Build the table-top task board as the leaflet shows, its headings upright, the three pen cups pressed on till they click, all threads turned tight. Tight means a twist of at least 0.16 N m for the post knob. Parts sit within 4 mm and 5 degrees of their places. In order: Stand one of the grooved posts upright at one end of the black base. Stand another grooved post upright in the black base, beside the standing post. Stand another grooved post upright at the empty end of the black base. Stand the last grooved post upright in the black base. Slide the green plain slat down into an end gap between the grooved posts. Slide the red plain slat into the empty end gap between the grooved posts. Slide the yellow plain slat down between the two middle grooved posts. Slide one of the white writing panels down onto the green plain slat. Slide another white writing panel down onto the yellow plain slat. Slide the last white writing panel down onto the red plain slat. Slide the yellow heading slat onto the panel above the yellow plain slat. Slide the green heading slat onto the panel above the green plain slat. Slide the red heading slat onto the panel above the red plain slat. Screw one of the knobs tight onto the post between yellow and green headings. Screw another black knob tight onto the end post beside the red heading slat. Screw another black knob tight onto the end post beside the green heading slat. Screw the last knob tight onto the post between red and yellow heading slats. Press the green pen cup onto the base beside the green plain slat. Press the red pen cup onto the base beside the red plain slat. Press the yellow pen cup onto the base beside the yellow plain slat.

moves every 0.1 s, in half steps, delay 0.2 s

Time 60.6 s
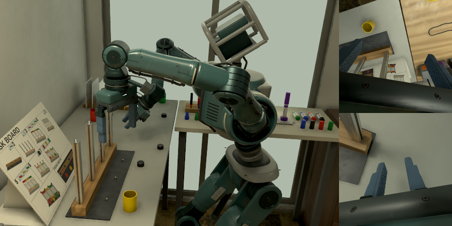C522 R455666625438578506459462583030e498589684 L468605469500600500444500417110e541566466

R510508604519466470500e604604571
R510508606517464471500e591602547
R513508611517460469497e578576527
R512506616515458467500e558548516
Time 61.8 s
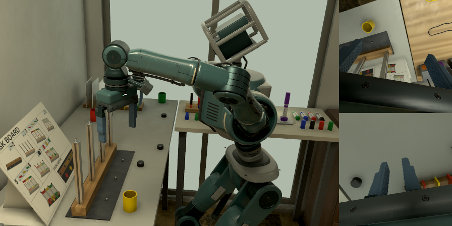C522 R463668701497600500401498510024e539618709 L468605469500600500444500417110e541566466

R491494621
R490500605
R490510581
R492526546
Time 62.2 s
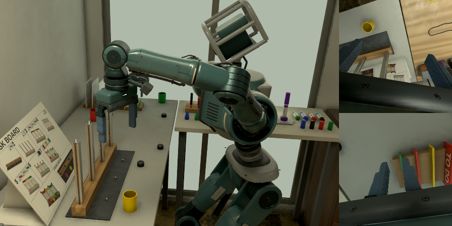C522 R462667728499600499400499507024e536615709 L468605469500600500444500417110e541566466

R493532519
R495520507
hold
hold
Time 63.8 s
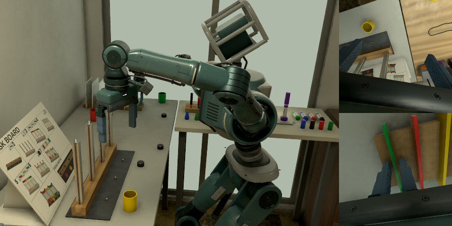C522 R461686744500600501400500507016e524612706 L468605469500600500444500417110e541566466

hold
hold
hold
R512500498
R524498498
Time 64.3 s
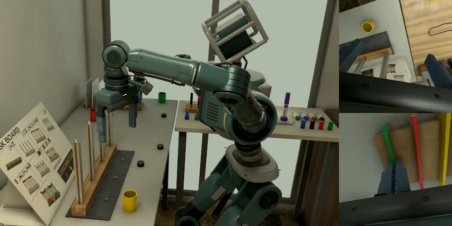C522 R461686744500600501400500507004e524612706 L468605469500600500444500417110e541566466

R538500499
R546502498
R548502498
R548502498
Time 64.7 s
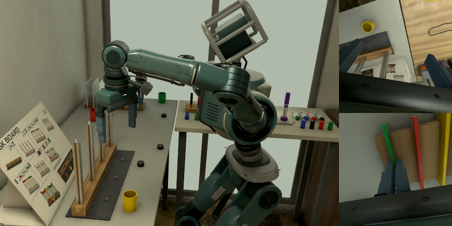C522 R465685743499600501400499507004e530614708 L468605469500600500444500417110e541566466

R550502497
R548500498
R548500498
R548502498
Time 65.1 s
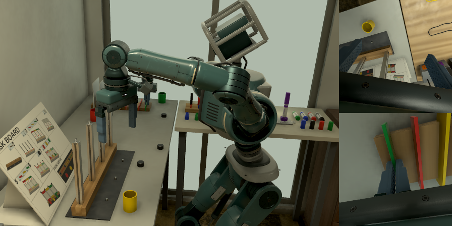C522 R474685743499600501400499507004e542617710 L468605469500600500444500417110e541566466

R546502498
R542502499
R528502499
hold
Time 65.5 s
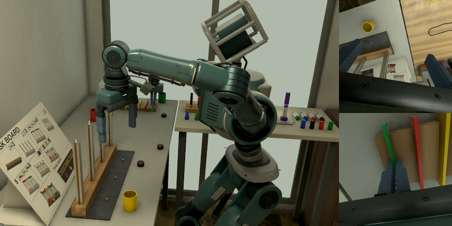C522 R483685742499600501400499507004e552620710 L468605469500600500444500417110e541566466

hold
hold
R504500501
hold
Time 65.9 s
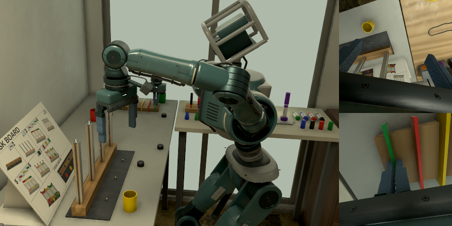C522 R486685742499600501400499507004e555620710 L468605469500600500444500417110e541566466

hold
R504500499
hold
R504484499
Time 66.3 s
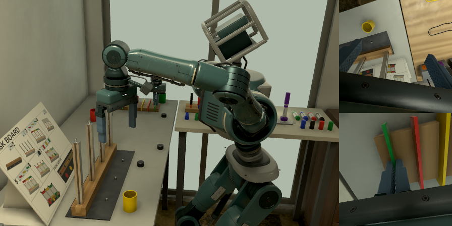C522 R486685742500600501400499507004e555620710 L468605469500600500444500417110e541566466

R502462500
R491442485
R471430460e490500500
R453432437
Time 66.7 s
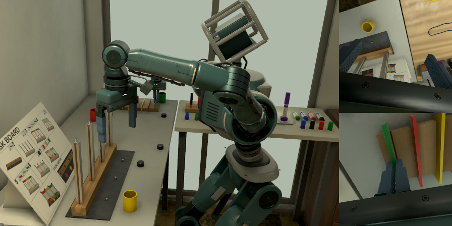C522 R486680741500600501400500507004e555620710 L468605469500600500444500417110e541566466

R440444421500500498500
R442460425
R456472443
R474484466
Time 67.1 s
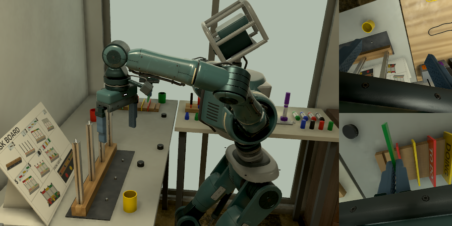C522 R475666727501600501400501507004e550618710 L468605469500600500444500417110e541566466

R490494488
hold
hold
hold
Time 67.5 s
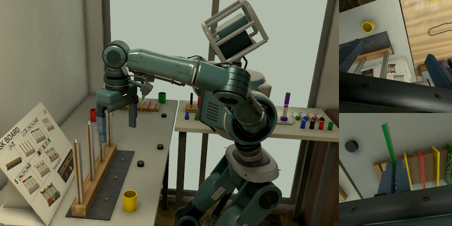C522 R470663721501600501400501507004e544616710 L468605469500600500444500417110e541566466

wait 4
L500498500
R502492500e502496500 L500492500e500492500
R502480500e502482500 L500478500e500478500
R500466500e500466500 L500466500e500464500
R500454500e498458500 L500456500e500458502
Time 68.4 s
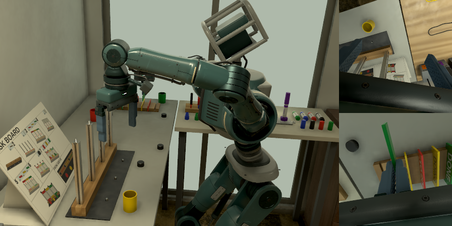C522 R471662721501600501400501507004e544616710 L468604469500600500444500417110e541566466

R498448500e498458500 L500450500e498458502
R498452500e498460500 L500450500e498458502
R500458500e500458500 L500458500e500458500
R500460500e502458500 L500462500e500458500
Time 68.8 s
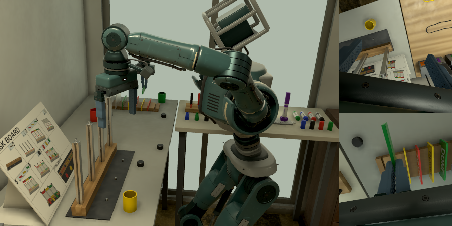C522 R470652721501600501400501507004e544608710 L468593468500600500444500417110e541557466

R500462500e502460500 L500462500e500460500
R500460500e500460500 L500460500e500460500
R500458500e500460500 L500458500e500460500
R500460500e500460500 L500460500e500460500
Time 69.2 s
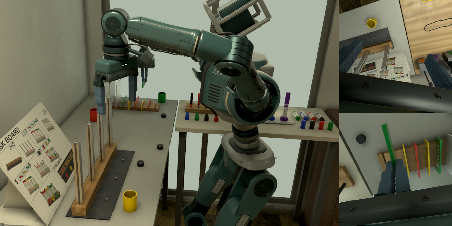C522 R470643721501600501400501507004e544599710 L468584468500600500444500417110e541548466

R500462500e502460500 L500462500e500460500
R500466500e502460500 L500466500e500462498
R500474500e502462500 L500474500e501464496
R500486500e502476500 L500488500e501478496
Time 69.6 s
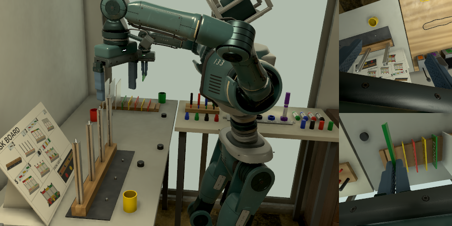C522 R470634721501600501400501507004e544590710 L468575468500600500444500417110e541539466

R500496500
L500500500
hold
hold
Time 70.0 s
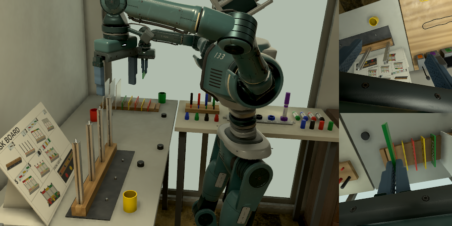C522 R470631721501600501400501507004e544584710 L468573469500600500444500417110e542534466

R496488474
R488478443
R481472416
R478470394
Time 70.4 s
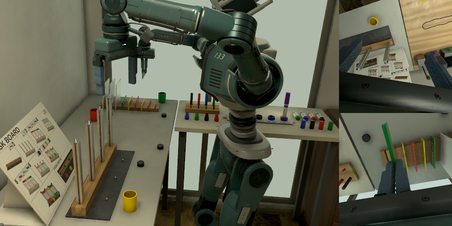C522 R470630717501600501400501507004e544584710 L468573469500600500444500417110e542534466

R478472384
R478474382
R476478382
R476480382
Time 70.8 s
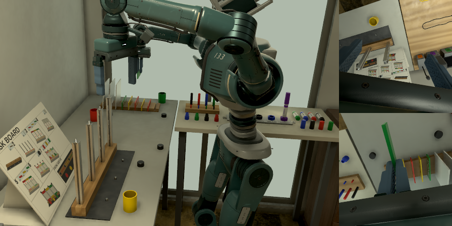C522 R465624694501600501400501507004e538582709 L468573469500600500444500417110e542534466

R475482380
R475482380e430472471
R473482381e425468464
R473482381e423464456
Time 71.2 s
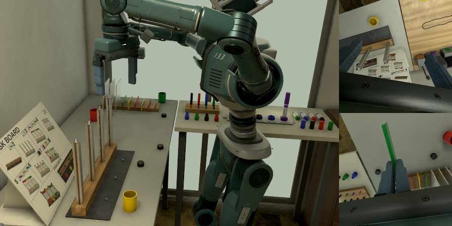C522 R459620667501600501400501507004e525577706 L468573469500600500444500417110e542534466

R473486381
R472484383
R474486383
R473486381
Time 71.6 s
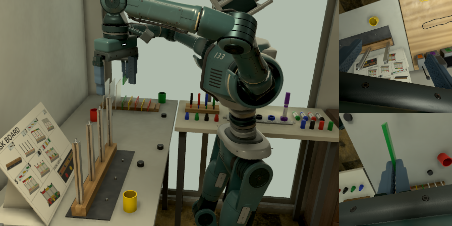C522 R453616641501600501400501507004e507570696 L468573469500600500444500417110e542534466

R471488381498500502500e435472416
R471490381e442474411
R473492381e447480404
R476496382
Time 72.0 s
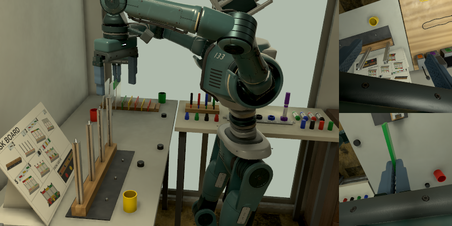C522 R447613615500600501400500508004e490564679 L468573469500600500444500417110e542534466

R477502388
R479510400
R486520433
R492526467
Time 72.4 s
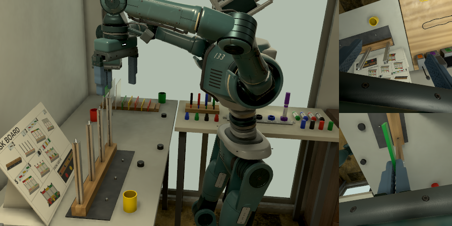C522 R441613589500600501400500507004e479561657 L468573469500600500444500417110e542534466

R496516490
hold
hold
hold
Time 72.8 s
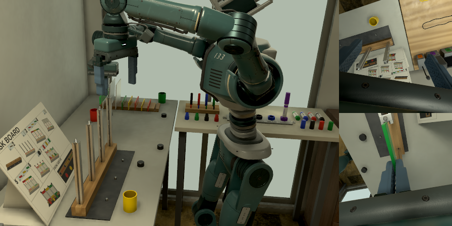C522 R439617582500600501400500508004e477563648 L468573469500600500444500417110e542534466

Re502488498
R500500500e507468495
Re508462490
Re510462490
Re512460490
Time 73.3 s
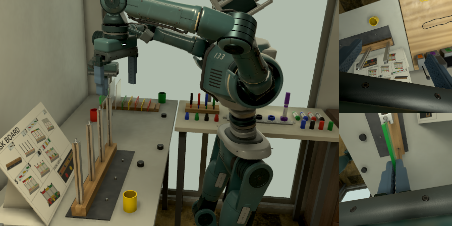C522 R439617582500600501400500507004e477560647 L468573469500600500444500417110e542534466

Re510466490
hold
hold
hold
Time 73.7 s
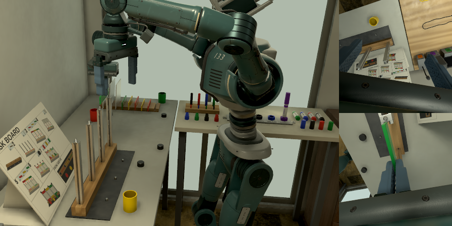C522 R439617582500600501400500507004e480552645 L468573469500600500444500417110e541534466

R500502500
R500506500
R500508500
R500510500
R498512500
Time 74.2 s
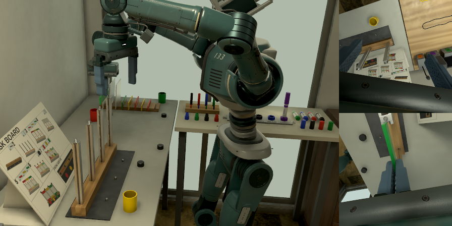C522 R439618582500600501400500507004e480552645 L468573469500600500444500417110e542534466

R498512500
R500510500
R500512500
R500512500
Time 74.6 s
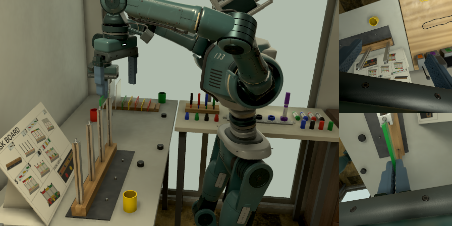C522 R439620582500600501400500507004e479553645 L468573469500600500444500417110e542534466

R500512500
R500510500
R500508502
hold
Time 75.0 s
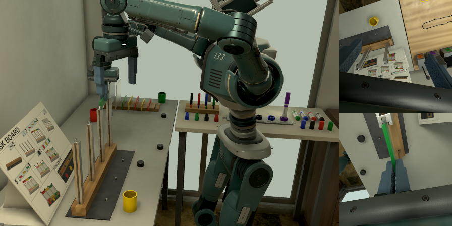C522 R439623582500600501400500507004e479554645 L468573469500600500444500417110e542534466

R500502500
hold
hold
hold
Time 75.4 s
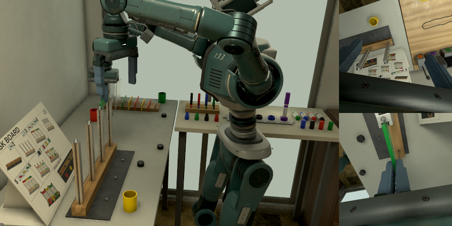C522 R439624582500600501400500507004e479554645 L468573469500600500444500417110e542534466

R500524500500502500509
R500550500500506500500
R500564500500518498500e492520491
R500564498500530500500
R500570500500530500509
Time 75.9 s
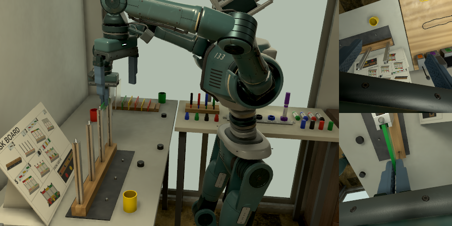C522 R439629582500600501400500510004e478557645 L468573469500600500444500417110e542534466

R500578500500526500509
R500586500500516500509
R500590500500506500509
R500590500
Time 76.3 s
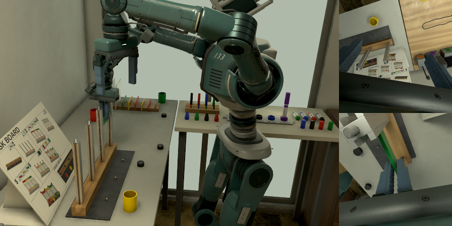C522 R440645582500600501404500529008e476563642 L468573469500600500444500417110e542534466

R500590500
R500584500
R500574500
R500554500498500500509
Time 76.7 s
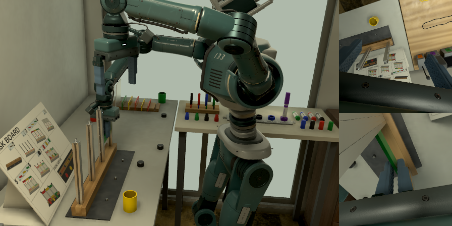C522 R440665582500600501405500531009e474574639 L468573469500600500444500417110e542534466

R500532500
R500512500500502500500
R500502500
hold
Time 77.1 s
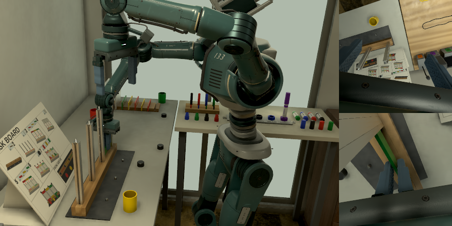C522 R440678582500600500405500531009e473582637 L468573469500600500444500417110e542534466

hold
R500500500500500500511
hold
hold
hold
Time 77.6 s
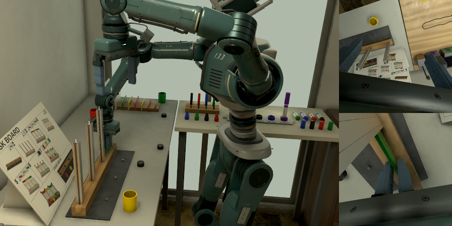C522 R440678582500600500405500531014e473582636 L468573469500600500444500417110e542534466

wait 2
R500474500
R498444500e502456510
R498420500
R502410500
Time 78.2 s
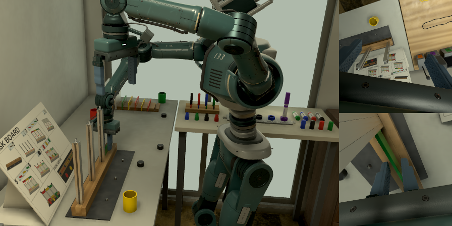C522 R440676582500600500405500531020e473581637 L468573469500600500444500417110e542534466

R502406500
R500404500
R498402500
R500404500
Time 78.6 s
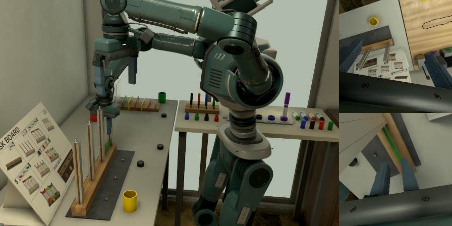C522 R440657582500600500405500531020e474569641 L468573469500600500444500417110e542534466

R500404500
R500406500
R503410504e517452505
R504418511e518456511
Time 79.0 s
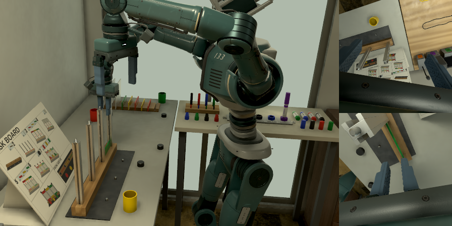C522 R439635582500600500405500532020e477558644 L468573469500600500444500417110e542534466

R509442543
R518470578
R520496606
R523514620
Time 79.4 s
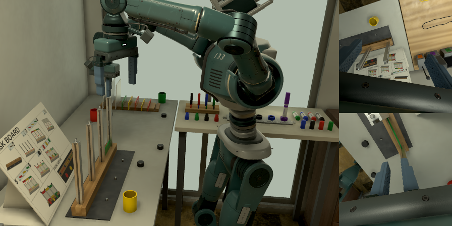C522 R440618587500600501405500532020e481550649 L468573468500600500444500417110e542534466

R523526622
R521532622e551520597
R521536620e554528590
R520536618e556552590
